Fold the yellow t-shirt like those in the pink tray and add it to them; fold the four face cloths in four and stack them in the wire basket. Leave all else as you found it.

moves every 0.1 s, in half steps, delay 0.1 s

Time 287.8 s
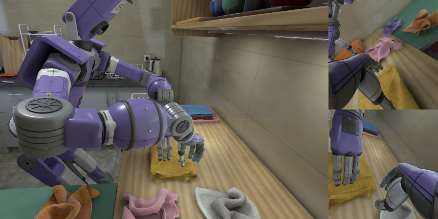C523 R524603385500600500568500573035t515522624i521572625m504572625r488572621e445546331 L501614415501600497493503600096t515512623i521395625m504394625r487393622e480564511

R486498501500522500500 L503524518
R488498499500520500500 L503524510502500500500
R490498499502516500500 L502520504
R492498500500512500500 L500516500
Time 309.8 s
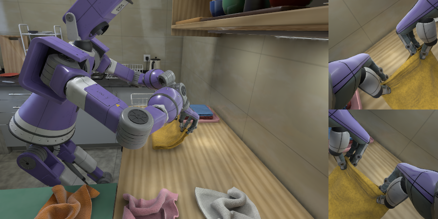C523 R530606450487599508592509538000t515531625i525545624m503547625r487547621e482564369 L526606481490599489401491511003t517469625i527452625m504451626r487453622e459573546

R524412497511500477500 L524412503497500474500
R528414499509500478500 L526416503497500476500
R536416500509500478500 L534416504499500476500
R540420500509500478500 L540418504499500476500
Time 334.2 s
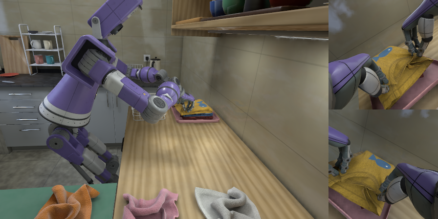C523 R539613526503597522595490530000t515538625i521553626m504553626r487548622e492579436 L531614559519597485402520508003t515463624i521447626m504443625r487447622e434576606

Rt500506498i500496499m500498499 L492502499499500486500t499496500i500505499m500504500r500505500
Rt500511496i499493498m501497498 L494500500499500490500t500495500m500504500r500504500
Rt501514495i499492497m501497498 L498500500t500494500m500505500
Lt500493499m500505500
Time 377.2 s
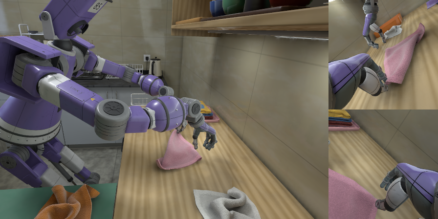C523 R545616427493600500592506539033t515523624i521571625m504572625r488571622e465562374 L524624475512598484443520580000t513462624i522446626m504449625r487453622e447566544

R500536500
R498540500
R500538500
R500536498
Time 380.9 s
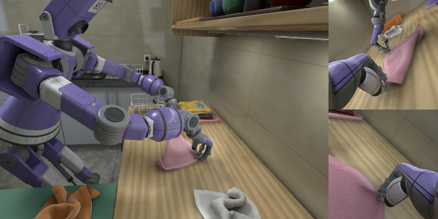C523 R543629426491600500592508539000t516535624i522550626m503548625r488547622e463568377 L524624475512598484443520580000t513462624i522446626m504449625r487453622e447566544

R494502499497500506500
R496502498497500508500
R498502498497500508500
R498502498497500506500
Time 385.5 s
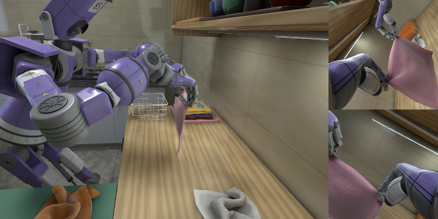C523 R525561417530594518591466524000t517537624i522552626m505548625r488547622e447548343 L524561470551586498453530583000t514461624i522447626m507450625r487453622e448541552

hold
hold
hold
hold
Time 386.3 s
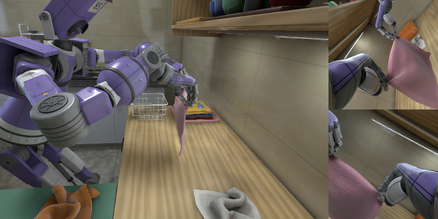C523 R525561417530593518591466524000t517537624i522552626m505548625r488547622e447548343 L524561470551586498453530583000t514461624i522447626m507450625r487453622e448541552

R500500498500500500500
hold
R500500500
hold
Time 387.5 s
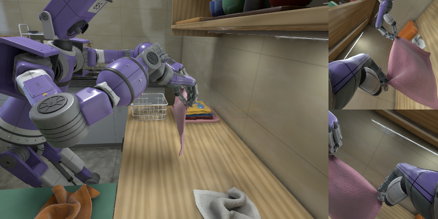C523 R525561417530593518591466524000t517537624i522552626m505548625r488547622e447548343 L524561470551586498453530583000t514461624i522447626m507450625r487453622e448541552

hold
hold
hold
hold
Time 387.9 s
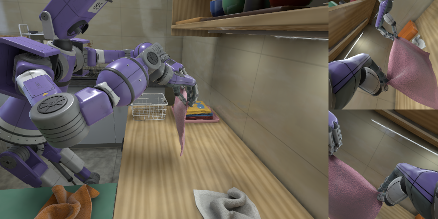C523 R525561417530593518591466523000t517537624i522552626m505548625r488547622e447548343 L524561470551586498453530583000t514461624i522447626m507450625r487453622e448541552

hold
R506504499 L506504501
R514508499500502500500 L514508501
R520514498 L520512502
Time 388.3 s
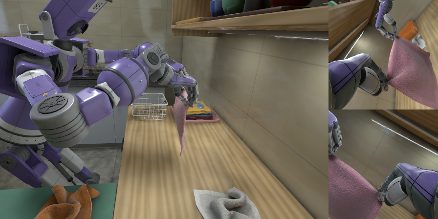C523 R526562417530594518591466523000t517537624i522552626m505548625r488547622e447549344 L525562470551586498453530583000t514461624i522447626m507450625r487453622e448542551

R522516498500502500500 L524514502500502498500
R526522496500504500500 L528520503500504498500
R528528495500504500500 L530526503500504500500
R520538496500504500500 L526536503502504500500
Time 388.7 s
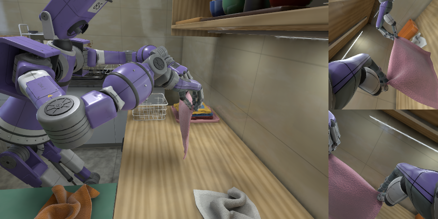C523 R531566416530594517592466521000t516537624i522552626m505549625r488547622e448550345 L530565470551586497454530584000t514461624i522447626m507450625r487453622e449543550

R510544497500504498500 L516544502502504498500
R490544499500504498500 L494546501
R472542499 L474542501502500496500
R460538498 L462540502
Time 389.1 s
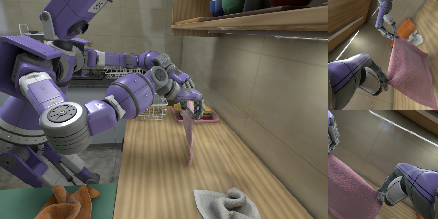C523 R531575416532593517592466519000t516537624i522552626m505549625r488547622e448554346 L531574470552586497456530585000t514461624i522447626m507450625r487453622e450547549

R456536500 L456536500502498496500
R458534500e474502480 L456534500
R458534500500500502500 L456536500502500498500
R456532498500500504500 L456536500
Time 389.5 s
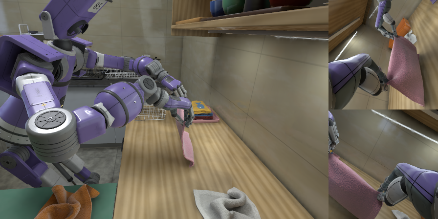C523 R521583416532593517592465519000t516537624i522552626m505549625r488547622e441557341 L521583471554584498457530585000t514461624i522447626m507450625r487453622e443554554

R456534498 L456534500500500502500
R458534500498500504500 L456532500498500504500
R458532500498500504500 L458532500498502504500e477510516
R456532500498500504500 L458534502498502504500e477510514
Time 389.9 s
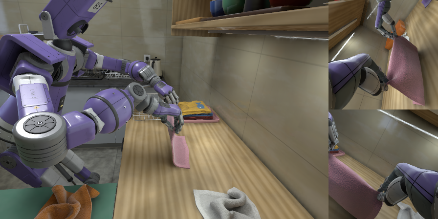C523 R512590416529594516593468519000t516537624i522552626m505549625r488547622e436558338 L512590471553585497457530585000t514461624i522447626m507450625r487453622e438557557

R456532498498500504500 L456532500e477512512
R458530500499500506500 L456532500499500506500
R460530500499500510500 L458532500499502508500
R462530500497498514500 L462530502501502510500
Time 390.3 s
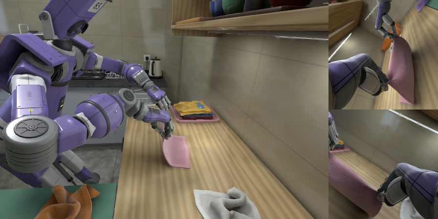C523 R503596416526595515594471519000t516537624i522552626m505548625r488547622e433559337 L503596470550587496456529585000t514461624i522447626m507450625r487453622e435559559

R468526499497498514500 L466524501501502510500
R472522501497500512500 L470524501501502510500
R476518500497500510500 L476520500501502508500
R482514500499500510500 L482514500501502506500
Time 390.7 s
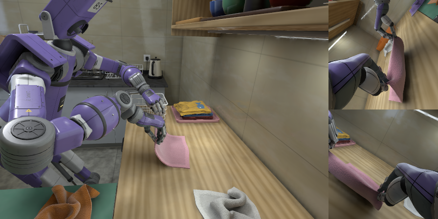C523 R496602416516598513596482520000t516537624i522552626m505548625r488547622e431560336 L496602471543590495456526586000t514461624i522447626m507450625r487453622e431561561

R488510499499500508500 L486510501499502506500
R494506499 L492506501
R498502500
hold
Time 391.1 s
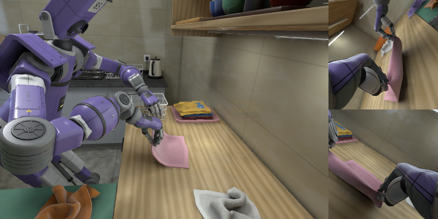C523 R494604416513598513597485520000t516537624i522552626m505548625r488547622e431560336 L494604471541591494456525586000t514461624i522447626m507450625r487453622e430561561

hold
R506500499500500502500 L508500499500502502500
R514502499498502504500 L514500501500504504500
R522504498499504508500 L522502500499504506500
R526504499499504510500 L528504499499506508500
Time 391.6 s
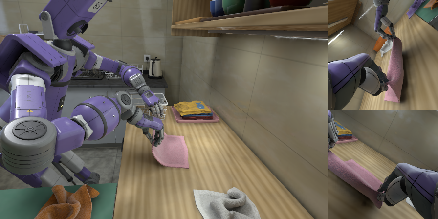C523 R495604415511599512597487519000t516537624i522552626m505548625r488547622e432560336 L495604471540592494457524587000t514461624i522447626m507450625r487453622e431560561

R532506499497504512500 L536506499499508510500
R538510496498504516500 L542506500497510510500
R540514496498504518500 L544510500495510513500
R542516496498506518500e537498527 L546514500495510515500
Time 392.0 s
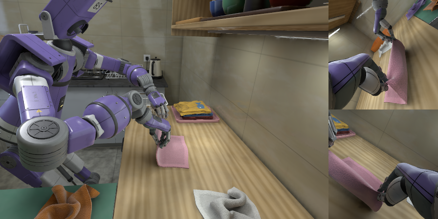C523 R501606415502599511599496516000t516537624i522552626m505548625r488547622e437561340 L502605470533594490460523589000t514461624i522446626m507450625r487453622e437557558

R542516498496506517500 L546516500497510514500
R540518498496506517500 L544516500497512514500
R536522497497506514500 L542520500498514516500
R536524497497506514500 L542522498498516516500
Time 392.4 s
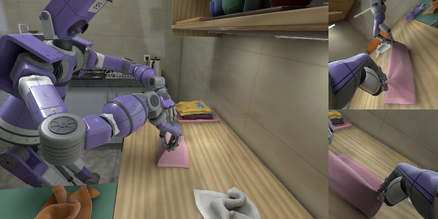C523 R510609415489599509599510512000t516537624i522551626m505548625r488547622e445562346 L511609470522597486465521591000t514461624i522446626m507450625r487453622e444556552

R534526495497506512500 L538526498498516516500
R532528497497506512500 L536530501498516516500
R530532497497506512500 L534534501500516516500
R528532497495506511500 L532534499502516516500
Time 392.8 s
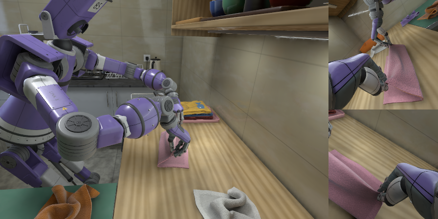C523 R517615414480598508598520508000t516537624i522551626m505548625r488547622e450564353 L519614469507598482473519594000t514460624i522446626m507450625r487453622e451561542

R524534498495506509500 L530536499501514514500
R520534498497504506500 L526536499503514510500
R516530498496504504500 L520532502505512508500
R512526499496504504500 L516528500503510506500
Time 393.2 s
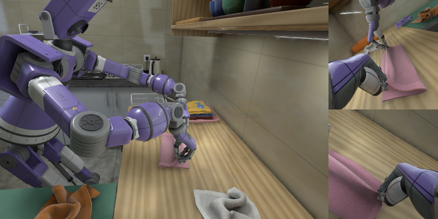C523 R522623413472596506596527503000t516537624i522551626m505548625r488547622e455566360 L525622469494598482484516597000t514460624i522446626m507450625r487453622e460564522

R508520499 L512522501502506504500
R504516500498502502500 L508516501502504504500
R502508500 L504508502
L502504502502502500500
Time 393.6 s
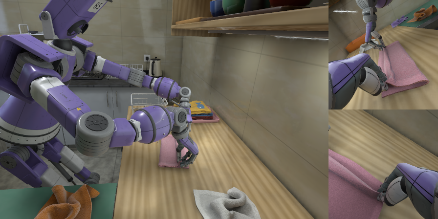C523 R523627413471595505596529501000t516537624i522551626m505548625r488547622e456567362 L527626469490598483487515598000t514460624i521446626m507450625r487453622e463563512

hold
hold
R504500500500500496500 L500500504502498498500t507462478
R506498499499500494500t504534483i497479489m500493495r499503500 L499500506t505468483i498520490m498508495r500497500
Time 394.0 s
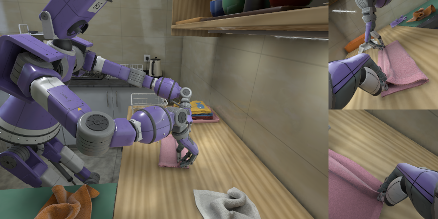C523 R524627413471595505596530500000t516537624i522551626m505548625r488547622e456567363 L527627469490598484488515598000t514460624i521446626m507450625r487453622e464563510

Rt501513494i499501499m499507499r499511501 L499500506t503490495i499503496m498495499r500488501
R502500498500500498500t499491500i499515500m500515500r499521500 Lt501512500i500487499m498483500r499479501
R504500498502500496500t499483501i499514499m500520501r500523501 L500498504502498498500t501519501i500484499m499480501r500478501
R506500499501500494500t499480501i499517498m500519500r501513499 L500498504502498496500t501522502i500485500m499483501r501488499
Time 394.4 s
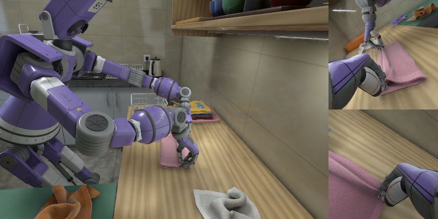C523 R525627413473596505596527500003t516539623i522558626m504555624r487558622e456567362 L527627470491598485488514598004t514460622i521441625m505443624r487441623e463563513

R508498501499500492500t500490500i500510499m500510500r501505499 L499498506502498496500t500511501i500493500m499493500r501495499
R508498499499500492500t500498500i500504500m500503500 L499498506502498496500t500502500i500499500r500499499
R508498499501500492500 L501500508504496496500m500501500
R508498499501500490500 L501500506504496496500
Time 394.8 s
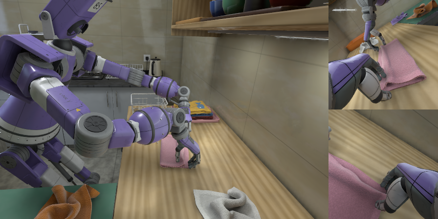C523 R526626413478598505598522500036t515521624i521573625m504572625r488572621e455568361 L527626471494599486486513598037t515479624i521428625m504428625r488428622e461564518

R508498501499500490500 L499498506502498496500e496494522
R508500499499500492500 L499498506502498496500
R506500501501500492500e499496494 L501498506502498496500
R508498499501500492500 L501500506502498496500
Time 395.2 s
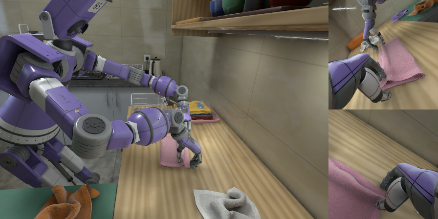C523 R528626413485599505599515500035t515522624i521572625m504572625r488572621e454568361 L527626473498599488485511598035t515478624i521428625m504428625r487428622e460563523

R508498499499500492500 L501500508504498496500
R508498499499500492500 L501498508504498496500
R512498499499500492500 L499496510
R518496498501500492500 L499496510504498500500
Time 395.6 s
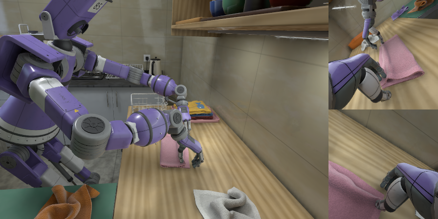C523 R530626413491599505600509500035t515522624i521572625m504572625r488572621e454568360 L528626474501600490483510598035t515478624i521428625m504428625r487428622e459563526

R524492500501500490500 L499492514506500501500
R524486498501500490500 L498486518506500501500
R513472491501498492500 L494480517506502501500
R498458484504496496500 L491472515506502501500
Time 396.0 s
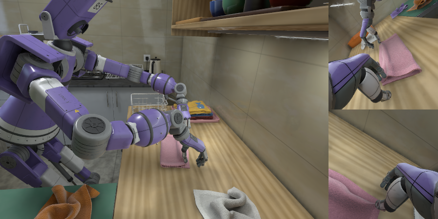C523 R535623412498600505600502501035t515522624i521572625m504572625r488572621e454568359 L527624478501600494483506598035t515478624i521428625m504428625r487428622e459560529

R488452479504496498500 L489468511504502500500
R486452477504496500500 L487468509502502500500
R484454477 L486468505502504502500
R480454476504496502500 L484468506502504502500
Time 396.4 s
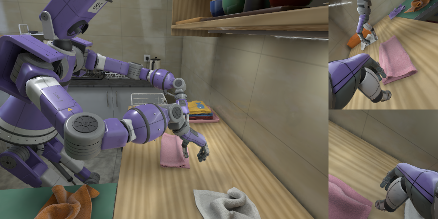C523 R533615409500600508600500503035t515522624i521572625m504572625r488572621e452565354 L525618480501600497484503599035t515478624i521428625m504428625r487428622e458558533

R475458474506496501500 L482470504504504502500
R471462473506496499500 L480470504e494476523
R465468473504494500500 L476474500502504500500
R459474474504494502500 L474480499502506500500
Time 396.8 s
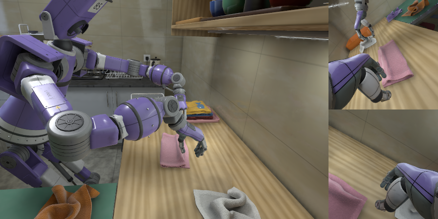C523 R528605403500599511600499506035t515522624i521572625m504572625r488572621e445559345 L521611481500600500487500599035t515478624i521428625m504429625r487428622e456553539

R462480478504496502500e466476465 L472486497500506502500
R466484481504496502500 L475490494500506500500
R473488487 L482494496500504500500
R479494490502498502500 L485496495500504500500
